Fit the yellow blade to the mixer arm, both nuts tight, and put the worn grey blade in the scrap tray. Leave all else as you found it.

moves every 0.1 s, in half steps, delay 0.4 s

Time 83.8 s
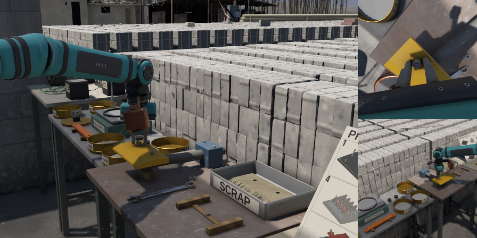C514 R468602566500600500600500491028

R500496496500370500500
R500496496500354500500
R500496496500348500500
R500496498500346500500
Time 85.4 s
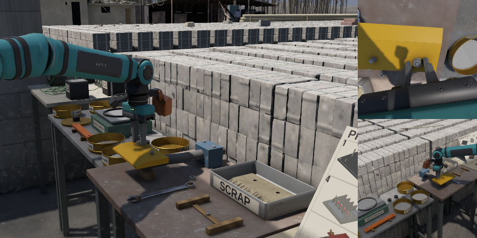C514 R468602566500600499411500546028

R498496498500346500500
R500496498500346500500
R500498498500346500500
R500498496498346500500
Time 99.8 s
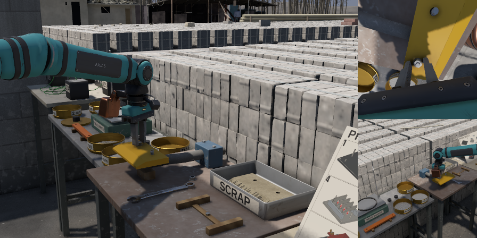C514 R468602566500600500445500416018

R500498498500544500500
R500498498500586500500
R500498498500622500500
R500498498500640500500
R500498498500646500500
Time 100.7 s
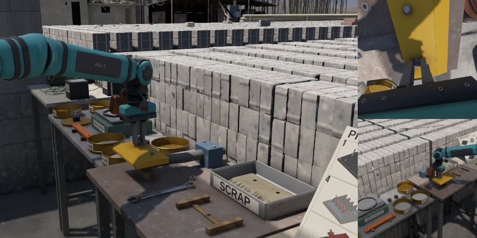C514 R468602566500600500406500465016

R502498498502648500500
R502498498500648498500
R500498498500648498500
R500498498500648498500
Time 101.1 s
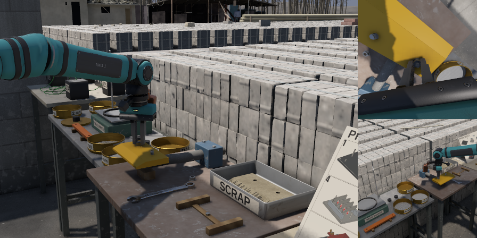C514 R468602566500600500409500542016

R500498498500648498500
R500498498500648498500
R502498498500646498500
R502498498500636500500
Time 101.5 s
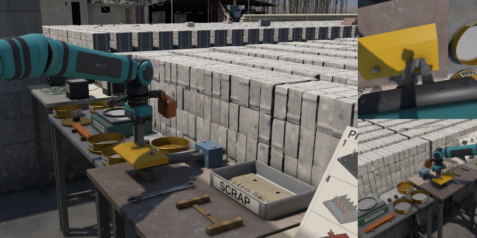C514 R468602566500600500466500594016

R502498498500620500500
R500498498500598500500
R500498498500576500500
R500498500500550498500
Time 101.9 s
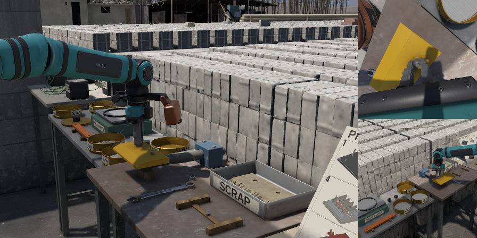C514 R468602566500600500551500586016

R500498500500530498500
hold
hold
hold
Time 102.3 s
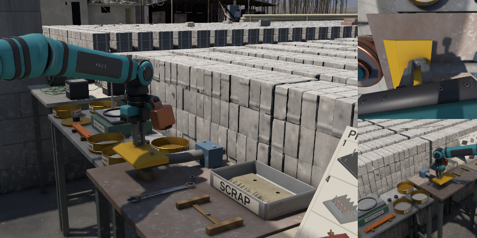C514 R468602566500600500580500559016

hold
R500498498502506500519
hold
hold
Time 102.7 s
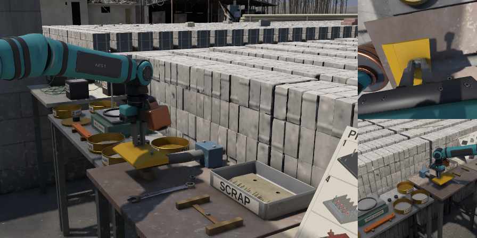C514 R468602566500600500584500554016

R500496498500504500500
R500496498
hold
hold
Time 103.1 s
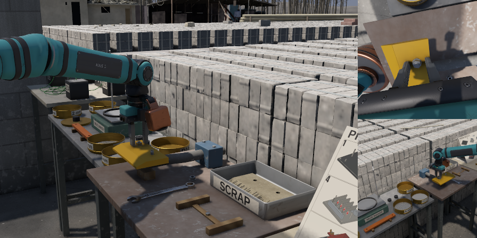C514 R468602566500600500585500552035

hold
R500484496
R502472496500496500500
R519460490500474500500
R538458482500446500500
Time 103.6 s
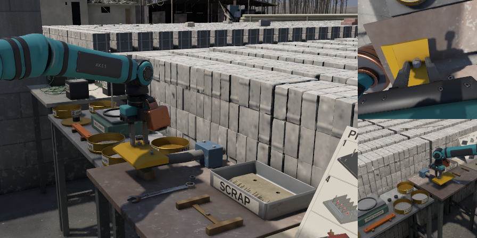C514 R468602566500600500586500551035

R561468473500410500500
R577480465500386500500
R584490462500370500500
R588496460502364500500
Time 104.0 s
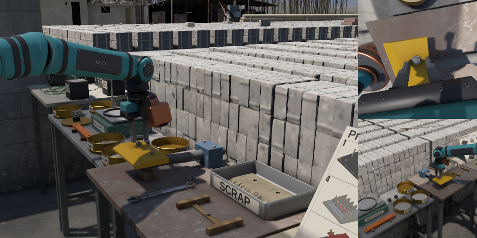C514 R472597565500600500577500564035

R588498460500362500500
R588496460502362500500
R588496460500362500500
R588498460500362500500
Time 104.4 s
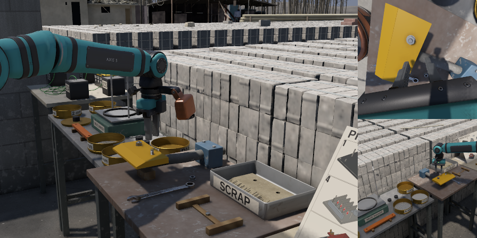C514 R483596560500600500528500596035

R586506462500362500500
R584518462502362500500
R571536468502360500500
R555560474502358500500
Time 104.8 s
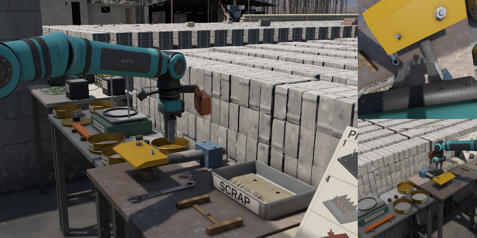C514 R497596554500600500455500590035

R534578482500356498500
R519590490500356498500
R505590493500372500500
R502584498500400500500
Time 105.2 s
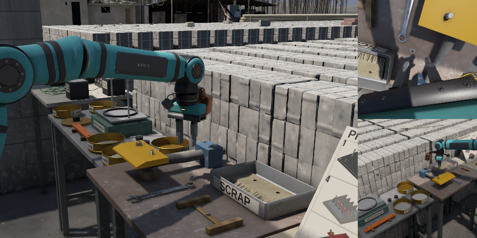C514 R509601549499600500406500535035

R500564498500436500500
R500538498
hold
hold
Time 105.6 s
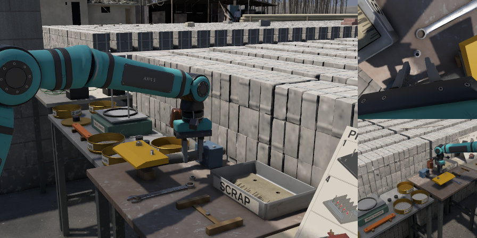C514 R511615548500600500406500465035

hold
hold
R498504498
R498512498
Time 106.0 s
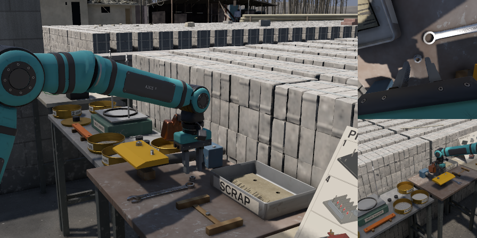C514 R511620548500600500412500452035

R498522498500502500500
R500528498500504500500
R500524498
R500516498
R500508498
hold
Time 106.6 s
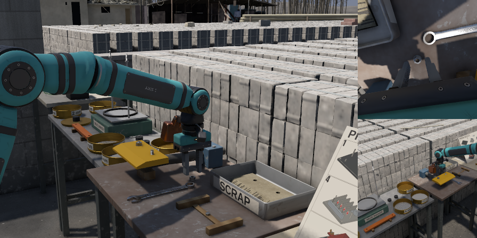C514 R511622548500600500412500452035

hold
R498498498500500500465
hold
hold
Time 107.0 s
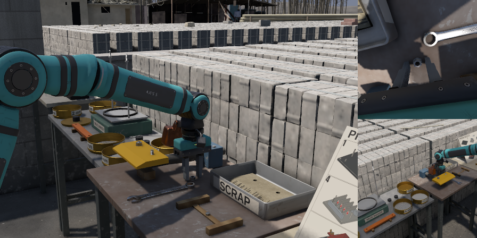C514 R511626548500600500411500453035

hold
hold
hold
R500478496
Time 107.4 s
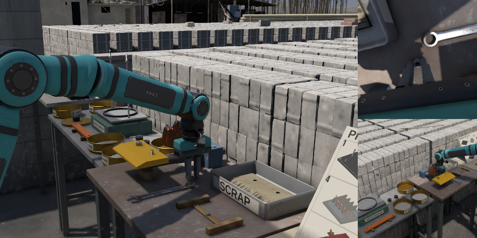C514 R511626548500600500411500453016

R500456496502496500500
R500422498502472500500
R500396498502444500500
R496378498500412500500
R487374495500390500500
R461384492498376500500
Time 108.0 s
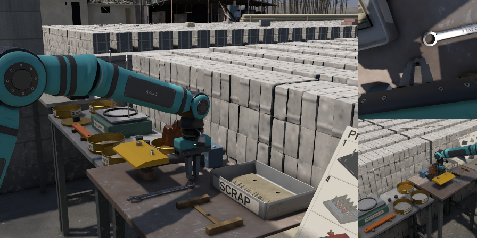C514 R511623548500600500412500453016

R432404488498370500500
R402434485498370500500
R383464481500370500500
R377484482500372502500
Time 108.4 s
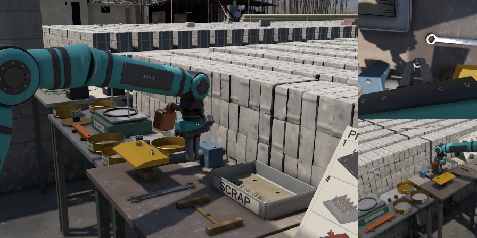C514 R510603548500600500449501414016

R379496482500378502500
R404508485500404502500
R430518488500436500500
R463518492500468500500
